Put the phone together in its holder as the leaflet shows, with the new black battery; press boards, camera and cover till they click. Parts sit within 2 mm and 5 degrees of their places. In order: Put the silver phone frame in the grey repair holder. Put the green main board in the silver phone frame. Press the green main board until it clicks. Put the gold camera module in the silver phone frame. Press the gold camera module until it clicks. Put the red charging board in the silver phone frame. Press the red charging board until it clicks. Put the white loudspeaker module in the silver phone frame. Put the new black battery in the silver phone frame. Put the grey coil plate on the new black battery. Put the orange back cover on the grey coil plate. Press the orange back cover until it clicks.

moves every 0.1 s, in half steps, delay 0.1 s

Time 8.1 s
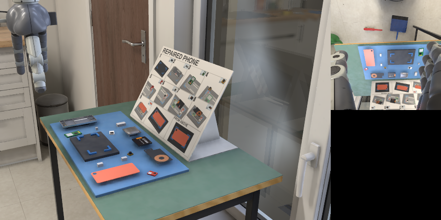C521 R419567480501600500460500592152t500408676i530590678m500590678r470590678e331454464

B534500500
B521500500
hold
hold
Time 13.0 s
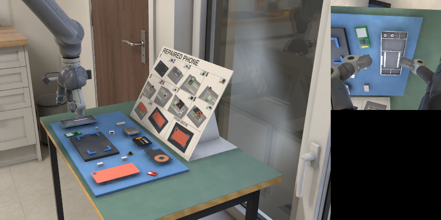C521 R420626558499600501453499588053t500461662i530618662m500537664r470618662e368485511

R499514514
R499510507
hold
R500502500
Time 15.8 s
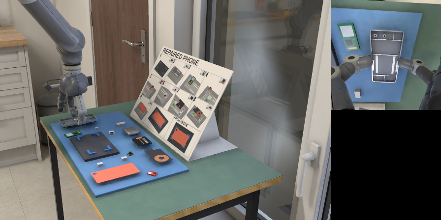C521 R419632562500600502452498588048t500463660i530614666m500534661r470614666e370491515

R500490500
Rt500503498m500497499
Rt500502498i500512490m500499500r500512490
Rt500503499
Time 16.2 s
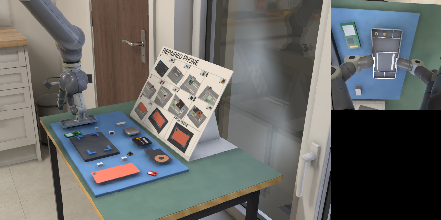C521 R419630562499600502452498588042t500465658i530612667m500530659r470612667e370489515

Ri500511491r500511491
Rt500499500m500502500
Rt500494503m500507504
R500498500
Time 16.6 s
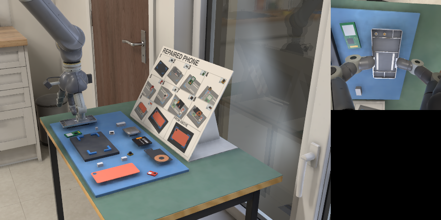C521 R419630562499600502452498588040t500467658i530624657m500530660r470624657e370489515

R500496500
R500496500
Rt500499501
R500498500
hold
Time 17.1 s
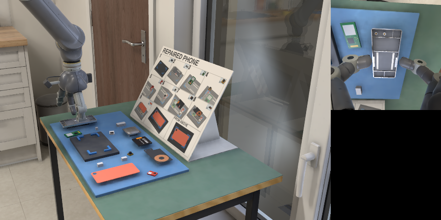C521 R419630562499600502452498588053t500461662i530624657m500537664r470624657e369489515

hold
R500506500499500502500
R500514500
R500516500
R500514500
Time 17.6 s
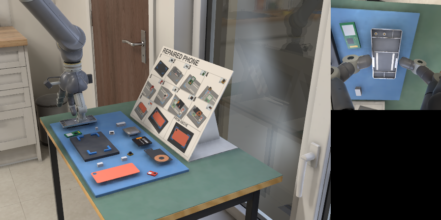C521 R419630562499600501452499588053t500461661i530624657m500537664r470624657e370490515

R500510500
R500508500
hold
hold
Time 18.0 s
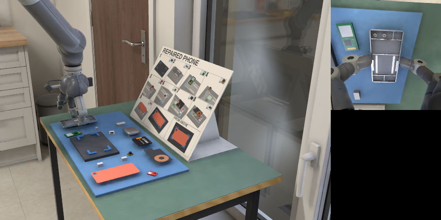C521 R419634562499600501452499588053t500461661i530624657m500537664r470624657e371492516

hold
Rt500501499m500498497
Rm500495496
Rm500495497
Rm500496499
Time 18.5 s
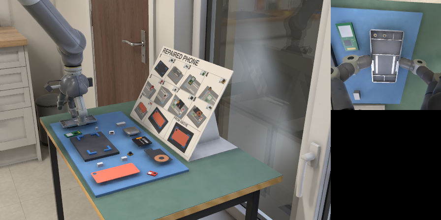C521 R419634562499600501452499588050t500461661i530624657m500535661r470624657e371492516

Rt500501500m500499500
Rt500503500i500494505m500497499r500494505
Ri500493506r500493506
R501498498t500504497i500493506m500496498r500493506
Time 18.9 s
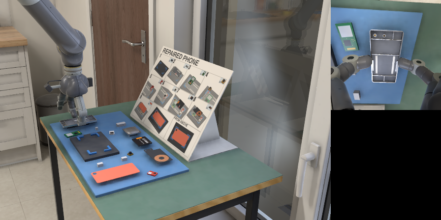C521 R419634562499600501452499588049t500461660i530624658m500533661r470624658e371492516

R500496500t500504497i500492506r500492506
R500492500i500492506r500492506
R500488500i500492506m500495498r500492506
R500486500i500493505r500493505
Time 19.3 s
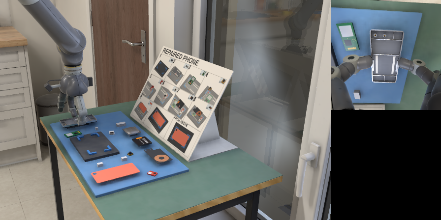C521 R419633562499600501452499588048t500463659i530614665m500534660r470614665e371491516

R500488500
R500492500
hold
hold
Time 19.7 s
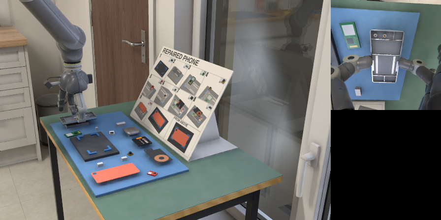C521 R419630562499600501452499588048t500463659i530608670m500534661r470608670e370490515

R505496491500510500500
R511492478500522500500
R518490463500536500500
R525490451500550500500
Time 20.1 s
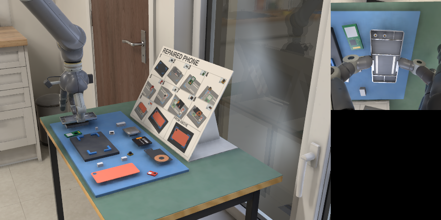C521 R420630560499600501459499591048t500463659i530607670m500534661r470607670e370489514

R531492440500564500500
R535494433500572500500
R536496428500574500500
R536500428500574500500
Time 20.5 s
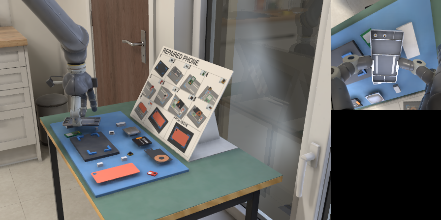C521 R427628547500600502505498600048t500463659i530607670m500534661r470607670e370486511

R537502430500574500500e504502498
R537504430500572500500
R532506436498566499500
R530508442497558500500
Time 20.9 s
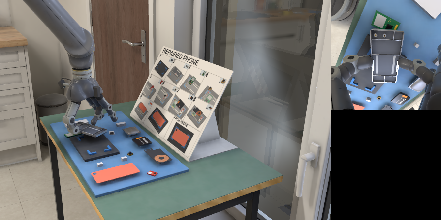C521 R434628534500600502553498585048t500463659i530607670m500534661r470607670e371486509

R524508455500548500500
R518508466500536500500
R509508476500522500500
R505506488500512500500
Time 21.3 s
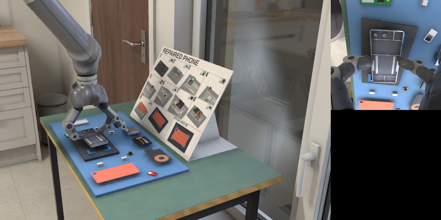C521 R440630522501600501583499556048t500463659i530607670m500534661r470607670e374489509

R502504494498506499500
hold
hold
hold
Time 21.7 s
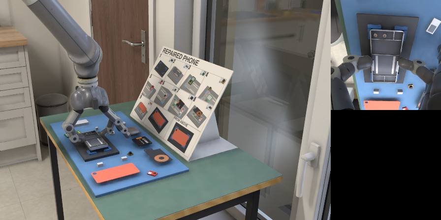C521 R441631519501600501588499548048t500463659i530607670m500534661r470607670e374489509

R500500500
R501502498502500501500
R501508498
R501512498
R500510500
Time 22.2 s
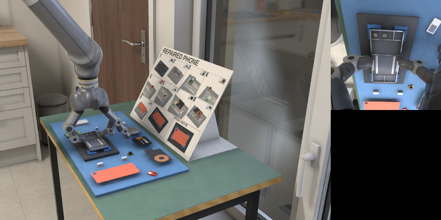C521 R441632519501600501588499548048t500463659i530607670m500534661r470607670e375490509

R500504500
R500502500
hold
hold
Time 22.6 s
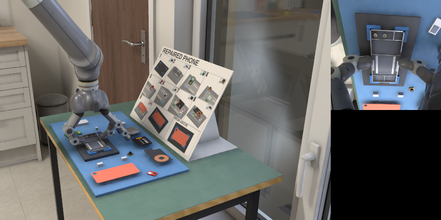C521 R441634519501600501588499548048t500463659i530607670m500534660r470607670e376491509

hold
Rt500501500m500497499
Rt500499500m500499500
R500494500t500498503m500502503
R500486500t500499502
R500482500t500499502i500503498r500503498
R500486500i500510493m500501501r500510493
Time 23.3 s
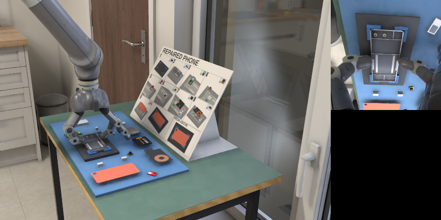C521 R442632519501600501588499548051t500461660i530607670m500535663r470607670e375490509

R500494500i500513490r500513490
R500498500i500513490r500512490
Ri500509493r500509493
hold
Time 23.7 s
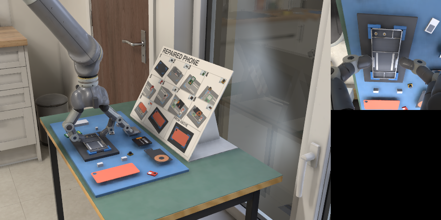C521 R442630519501600501588499548052t500461661i530619662m500536664r470618662e374489508

Ri500502498r500503498
R495498503t500501499i500501499m500499499
R488492511t500503499i500498502m500496499r500497502
R479490522500496500500t500501500i500501499m500499500r500500499
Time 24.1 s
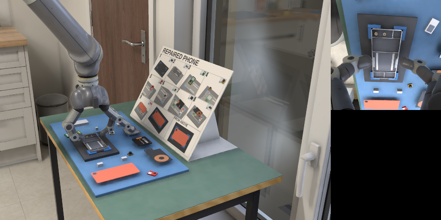C521 R441630520501600501588499548052t500461661i530624658m500536663r470624657e374489508

R468492536500494500500t500503499i500497503m500496499r500498501
R457498545499492502500t500502499i500495504m500498499r500493506
R448504553497492500500i500494505r500494505
R447508555498492499500t500499499i500504496m500503499r500503497
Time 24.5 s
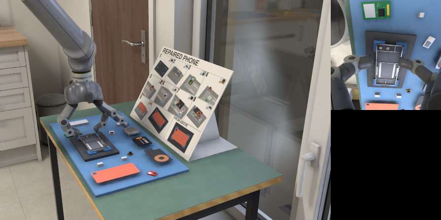C521 R434629527500600501586499552046t500464660i530621661m500533662r470621659e370486511

R451512550500492500500t500498500i500505496
R460514542499492502500r500507494
R469514534499494502500i500505496m500501500
R477514525i500504496
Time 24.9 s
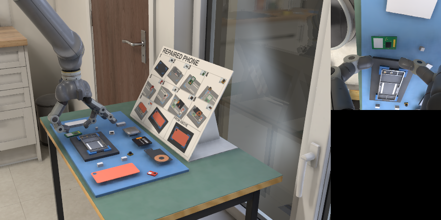C521 R425631537501600500583499556048t500463659i530619662m500535662r470623658e364486517

R484512513500498500500
R492508506i500503497
Ri500503497
hold
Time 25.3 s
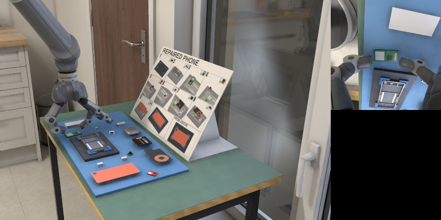C521 R420634542500600500581500558050t500462660i530621661m500536661r470625657e362487520

hold
Ri500503497
hold
R501506498
R500510497i500503497e503508505
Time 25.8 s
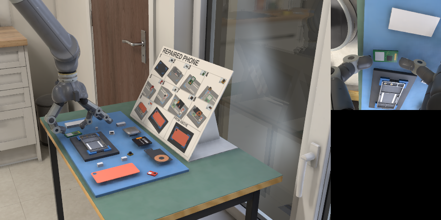C521 R420634542500600500581500558050t500462660i530619662m500536661r470625657e362487520

R500512500e503510505
R499512502i500503497e505508504
R500510500i500507494e503506503
R501506498e502504501
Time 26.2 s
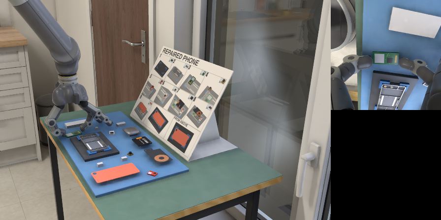C521 R420636542500600500581500558050t500462660i530617663m500536661r470625657e363489520

Re502502501
hold
hold
hold
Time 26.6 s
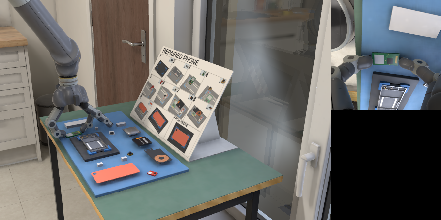C521 R420637541500600500581500558050t500462660i530625657m500536661r470625657e364490521

Rt500505498m500495498
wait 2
Rt500498501m500499500
Rt500499501i500498501m500496499r500497503
Ri500496504r500495504
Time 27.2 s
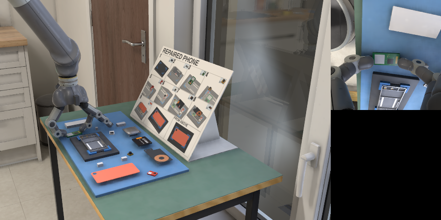C521 R420637541500600500581500558045t500465659i530625657m500533660r470625657e364490521

Rt500501499i500495505r500494505
R500496500i500492506r500493506
R500492500t500502498i500494504r500495504
R498488499i500497502r500494505
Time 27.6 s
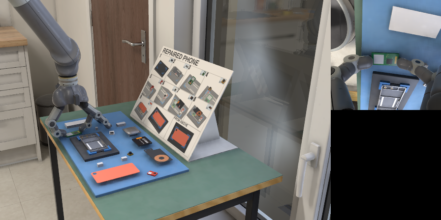C521 R420637541500600500581500558045t500463659i530620662m500531660r470619661e363489521

R498488499r500494504
R500488500
R500492500
R500496500
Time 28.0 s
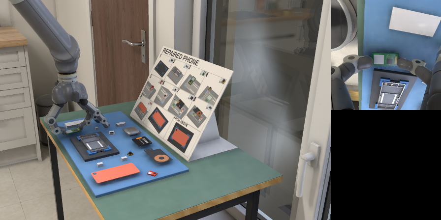C521 R420634541500600500581500558045t500463658i530611668m500532660r470611667e362488520

hold
hold
R501496498502488501500
R505494497502476501500
R510492490500460500500
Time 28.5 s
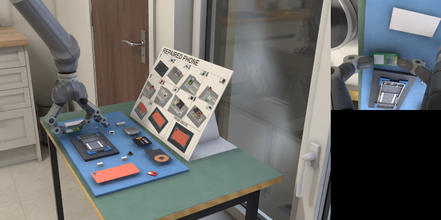C521 R420634541500600500581500559045t500463658i530611668m500532660r470611667e363487519

R512490489500444500500
R514490486500430500500
R516492484501422498500
R517492483501418498500e523494462
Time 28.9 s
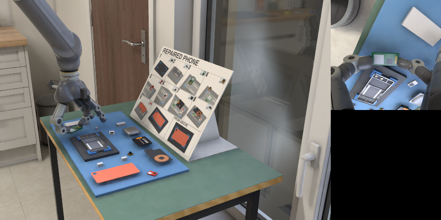C521 R423632539500600500548500588045t500463658i530611668m500532660r470611667e367485513

R517494483500418500500e524496465
R516496484500418500500
R518496484500418500500
R518496484502418501500
